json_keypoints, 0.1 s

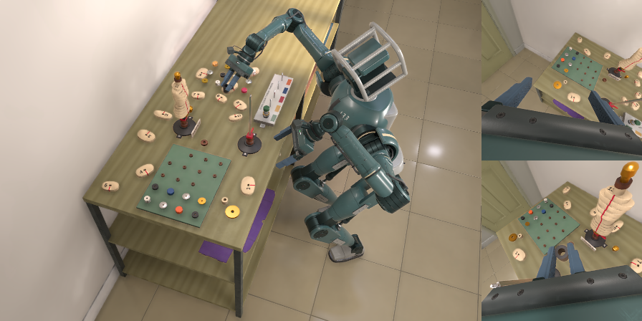R 535 -208 294, 64 35 -68, 48 -88 0, 22. L 432 256 401, 73 -13 -67, -18 -98 0, 110. Base. Camera 742 1203 1585, -12 -61 -78, -98 19 0
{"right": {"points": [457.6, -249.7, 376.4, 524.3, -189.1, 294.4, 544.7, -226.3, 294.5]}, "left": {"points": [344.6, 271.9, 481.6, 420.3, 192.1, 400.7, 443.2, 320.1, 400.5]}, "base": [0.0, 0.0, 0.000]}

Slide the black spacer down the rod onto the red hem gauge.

{"right": {"points": [444.3, -236.7, 406.6, 507.3, -175.1, 324.6, 519.6, -190.8, 324.6]}, "left": {"points": [344.7, 272.1, 481.5, 420.3, 192.3, 400.6, 443.2, 320.3, 400.4]}, "base": [0.0, 0.1, 0.000]}
